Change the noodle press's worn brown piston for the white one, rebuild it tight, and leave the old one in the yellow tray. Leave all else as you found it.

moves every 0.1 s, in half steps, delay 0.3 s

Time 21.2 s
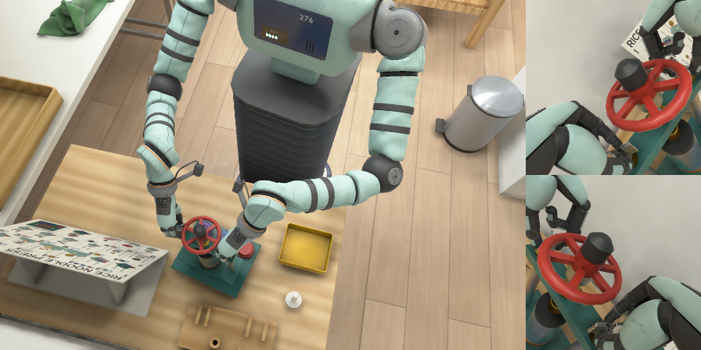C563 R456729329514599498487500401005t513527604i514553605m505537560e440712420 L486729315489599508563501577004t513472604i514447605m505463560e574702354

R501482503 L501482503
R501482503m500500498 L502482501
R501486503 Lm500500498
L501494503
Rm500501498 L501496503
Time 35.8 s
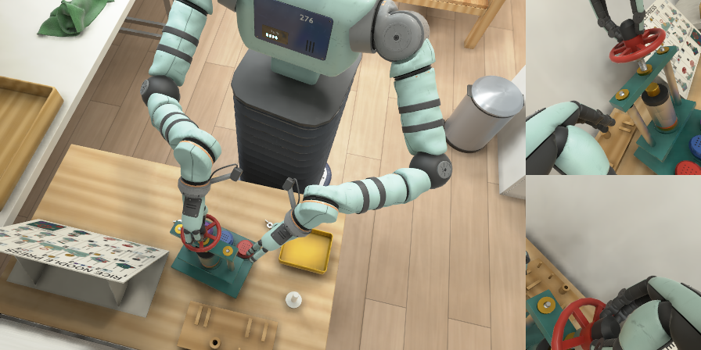C563 R471712321500600500476500403020t513520605i521552605m506553605e443697405 L508732321481597518570500571081t513510603i520413605m505410606e601700357

hold
R500490507
hold
Rt503521493
hold
hold
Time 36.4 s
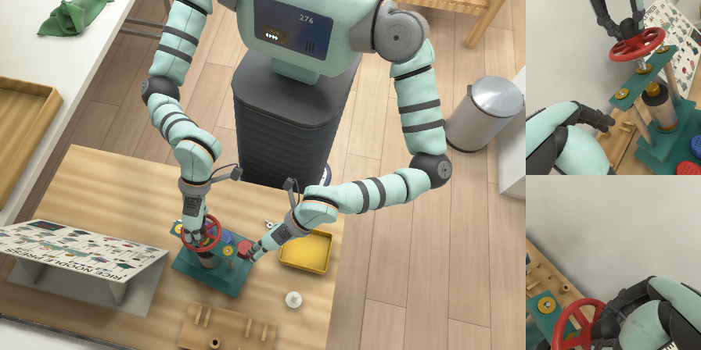C563 R471712322500600500476500403020t513520604i521552605m506553605e443697405 L508732321481596518570500571081t513510603i520412605m505410606e601700357

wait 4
R499480504 Lt500496502i500503501m500503500
R499468504 Lt500493502i500501500m500501500
R499464504 Lt500489503i500503501m500503501
R502464504 Lt500499501i500501500m500503500
R502464504 Lt500499500i500499500m500502500
R499464504 Lt500497501i500501500m500503500
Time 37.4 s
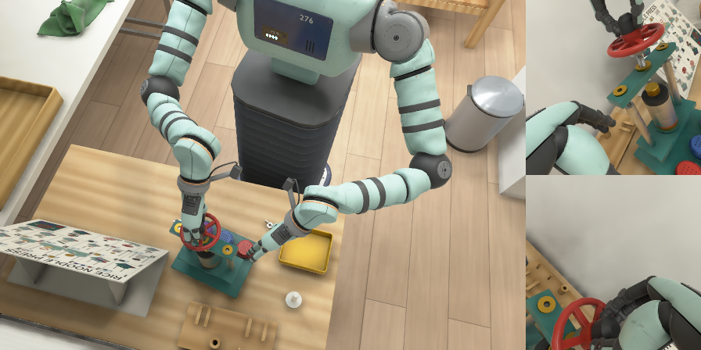C563 R471709322500600500476500403020t513520604i521552605m506553605e443695403 L508732321481596518570500571080t513506605i520415606m505412606e601700357

R497464505 Lt500503499i500497499m500501499
R494466508 Lt499500500
R487472513 Lt500504499i500494498
R480476515
R468478522
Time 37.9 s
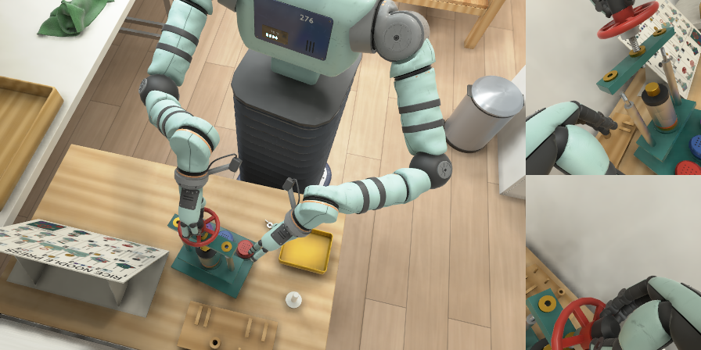C563 R471701322500600500476500403020t514520604i521552605m506553605e443692402 L508732321481596518570500571073t513503605i520419607m505416605e601700357

R459480528 Li501496499
R447486534
R442490538 L497494505498500499500
R438492540 L479488513493498493500
R436492541 L459482521489494488500
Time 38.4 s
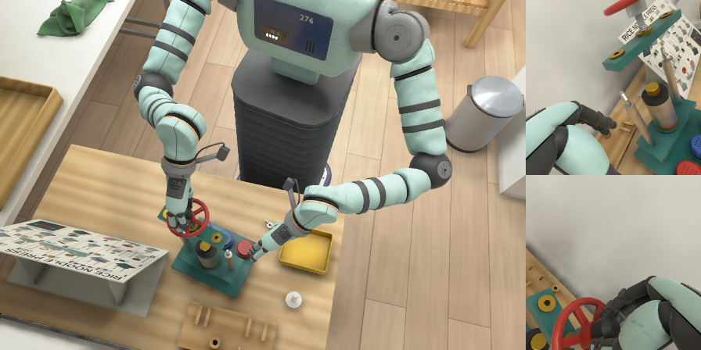C563 R464698326500600500476500403020t514520604i521552605m506553605e439693404 L508732321481596518570500571077t513506605i520416606m505415605e601700357

R435492542 L443474526485492483500
R435492542 L431472530480490479500
R437492539 L427480522481492482500
R442492538 L426494512487494487500
R450492534 L431514499493496493500
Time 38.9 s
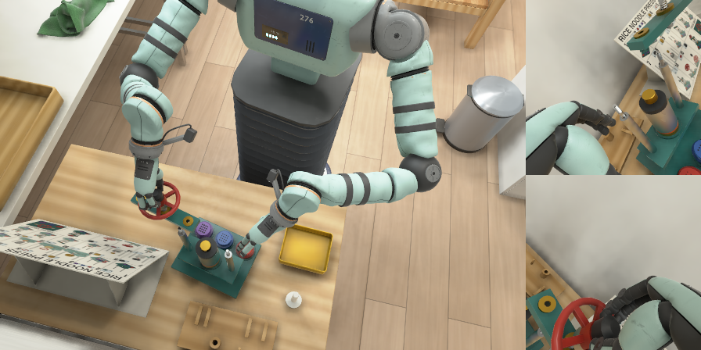C563 R445697337500600500476499403020t514520604i521552605m506553605e425697416 L498728325491599509567500574079t513506605i520413605m505415605e587699352

R459492528 L436528488
R471492521 L442532485498500499500
R480490515 L451528483
R489490512 L465522488
R497492508 L476514493
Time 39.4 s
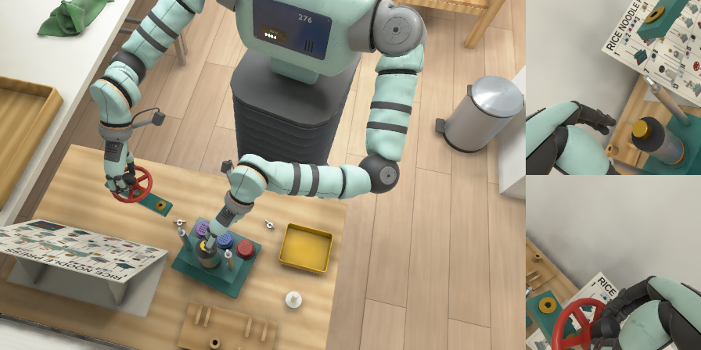C563 R431698345500600500476500403020t514520604i521552605m506553605e419698424 L480731325500600500563500577079t513506605i520413605m505415605e569698352

L491506496
R503490502
hold
hold
L503496502
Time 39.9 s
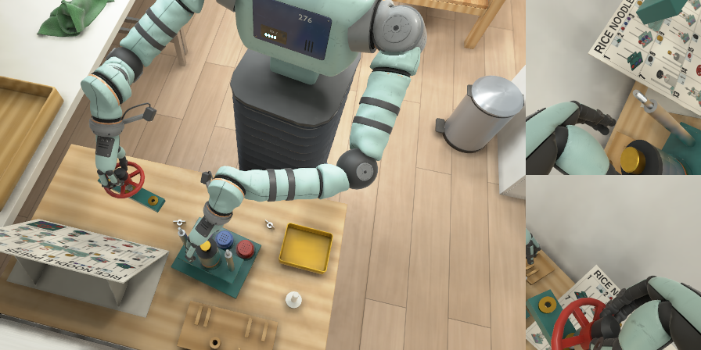C563 R427698347500600500476500403020t514520604i521552605m506553605e417698427 L470737322501600500563499577079t513506605i520413605m505415605e559697354

hold
R504490501 L505494503
R507490500
hold
hold
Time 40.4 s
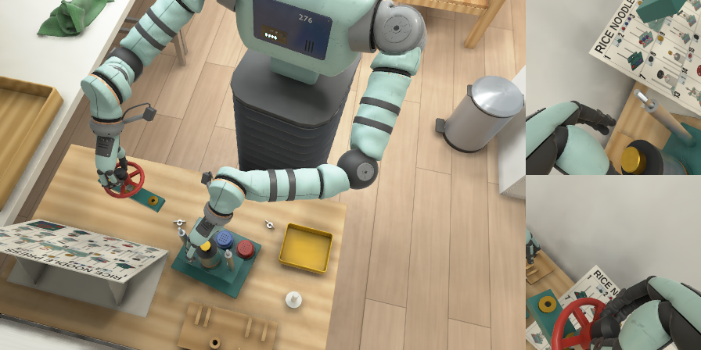C563 R427698347500600500476500403020t514520604i521552605m506553605e417697427 L471737322500600500564500577079t513506605i520413605m505415605e559697354

hold
hold
hold
hold
hold
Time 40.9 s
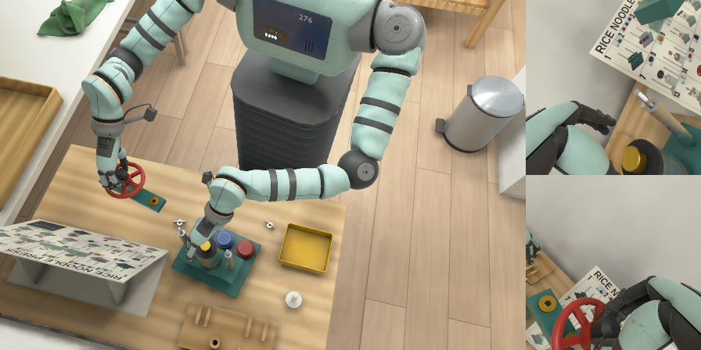C563 R428698347500600500476500403020t514520604i521552605m506553605e417697427 L471737322500600500564500577079t513506605i520413605m505415605e559697354

hold
hold
hold
L503514499t500496500i500504500m500505500
L501532498t500495500m500506500
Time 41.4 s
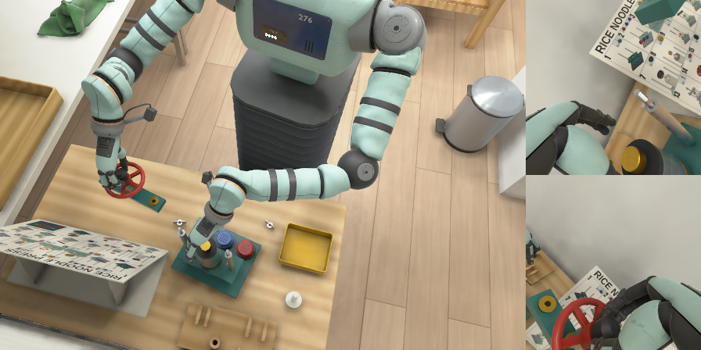C563 R428698347500600500476500403020t514520604i521552605m506553605e417697427 L471737322500600500564500577079t513506605i520413605m505415605e559697354

L502534501i500504500m500506501
L502528501501500503500t500496500i500504500m500506501
Rt501520494i497488496m499490496 L502520501t500496500i500505500m500505500
L503510502t500496500i500505500m500505500
Lt500496500i500504500m500505500
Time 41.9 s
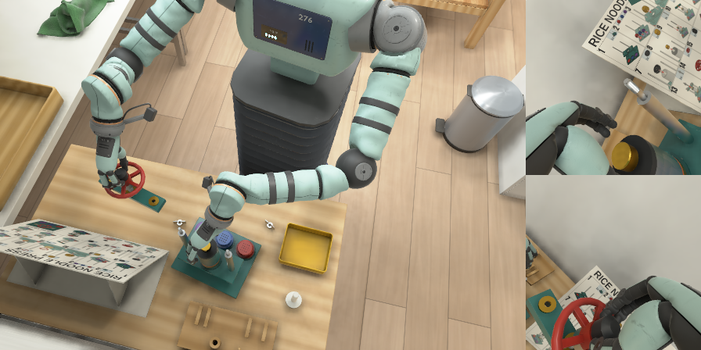C563 R428698347500600500476500403020t514520604i521552605m506553605e417697427 L470743321500600500563500577068t513501605i520418605m505421605e559699356

L504500501t500496500i500505500m500505500
L503498502t500496500i500505500m500505500
Lt500496500i500505500m500505500
Lt500496500i500505500m500505500
Lt500501500i500505500m500500499
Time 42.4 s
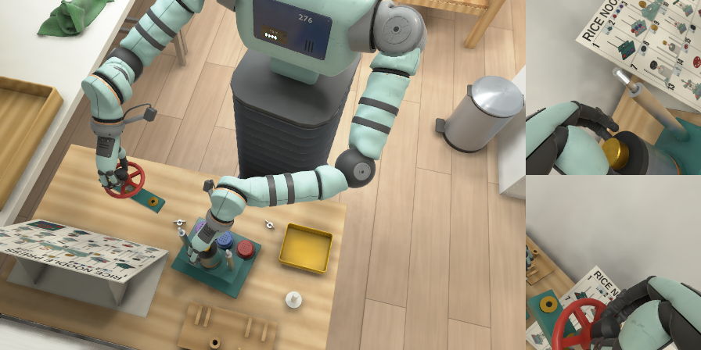C563 R428698347500600500476500403020t514520604i520552606m505553605e417697427 L470746321500600500564500577056t513496605i520425605m505429605e559700356

Li500505500m500499500
Lt499500500i499500500m500501500
Rt500520494 Lt500492500i499502500m500504500
Lt501485499i499504499m500507498
Lt501481498i500508499m500508498
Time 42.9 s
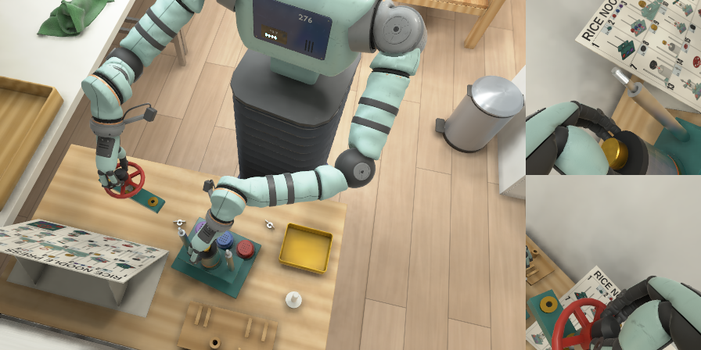C563 R428698347500600500476500403020t514520604i520552606m505553605e417697427 L470746321500600500564500577052t513496605i520432605m505431605e559700356

Lm500508498
Li500509499m500510498
hold
L504492501
L504488501
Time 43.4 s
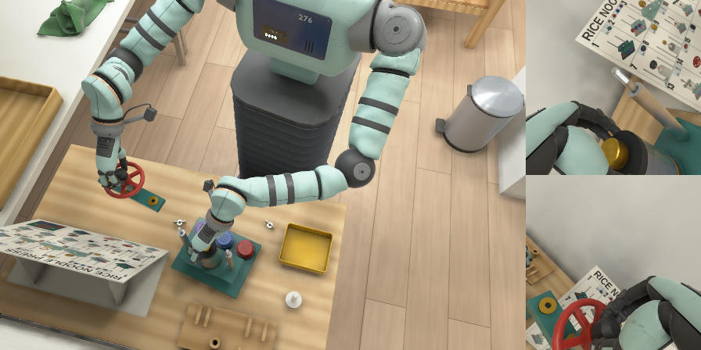C563 R428698347500600500476500403020t513520604i520552606m505553605e417697427 L470746321500600500564500577048t513493604i520432605m505432605e559700356

L503482502
L503476502
L503470502
L503464502
L502460504
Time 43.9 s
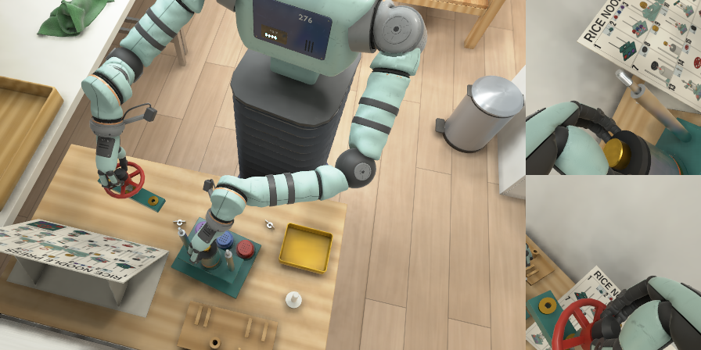C563 R428698347500600500476500403020t513520604i520552606m505553605e417697427 L470745321500600500564500577048t513493604i521433605m505432605e559700356

L505460506
L520468516
L537476530
L557494544e553518497
L574512551
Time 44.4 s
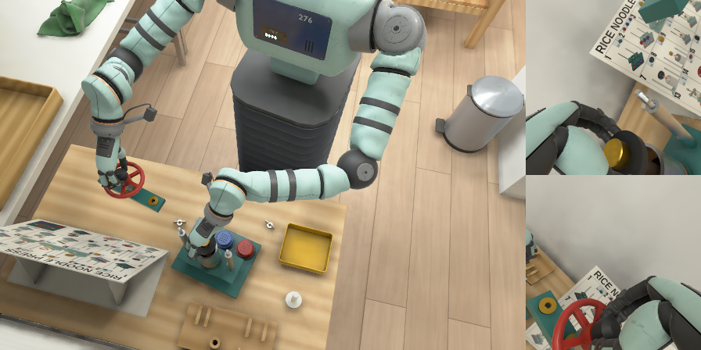C563 R428698347500600500476500403020t513520604i520552606m505553605e417697427 L471736322499600500564500577048t513493604i521433605m505432605e559697354

L583530545
L586544534
L582558515
L574568495
L558574472
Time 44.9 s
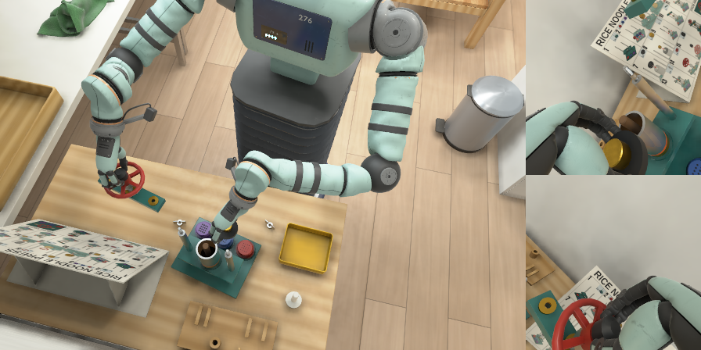C563 R428697347500600500476500403020t513520604i520552606m505553605e417697427 L488738333499600500564501577048t513493604i521433605m505433605e580705356

L543574454
L531572441e508496498
L521570434e489494495
L513570431e473498494
L506568434e458500493
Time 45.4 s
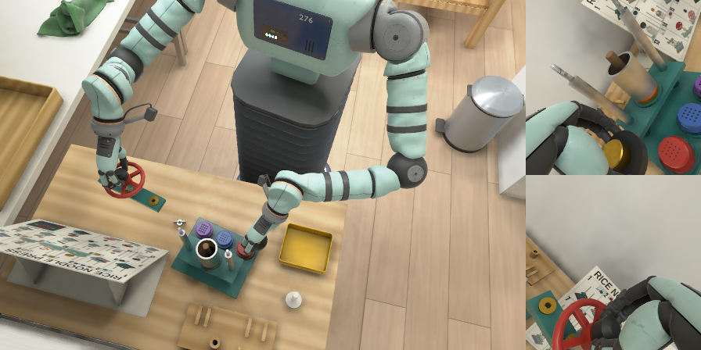C563 R428697347500600500476500403020t513520604i520552606m505553605e417697427 L503756328499600500564500577048t513493604i521433605m505433605e592709360

L501562445e450502495
L499554458e448502498
L498544474e453502502
L497532486
L499518494
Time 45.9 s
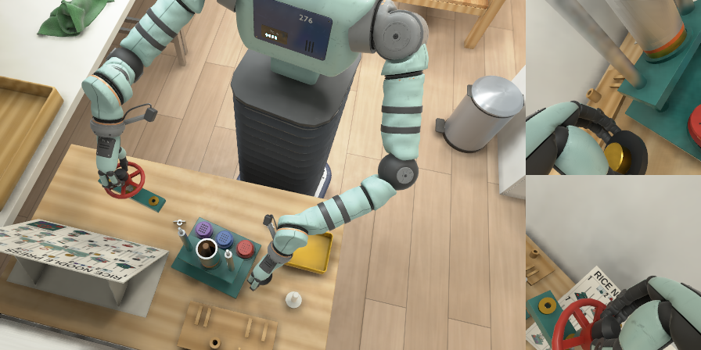C563 R428698347500600500476500403020t513520604i520552606m505553605e417697427 L506777310500600501564500577048t513493604i521433605m505433605e585708359

L501510498
hold
hold
hold
Lt500491500i499504500m500505500
